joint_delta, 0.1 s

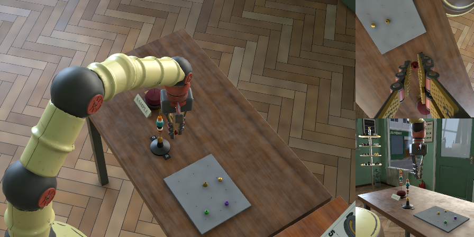R joints 3 15 24 91 0 50 -46, 607 -30 226, 0 0 -100, -68 73 0, 12. Torso joints 264. Camera -192 -575 1602, 49 33 -81, 58 -82 2

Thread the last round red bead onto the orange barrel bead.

R471509484477504533431488
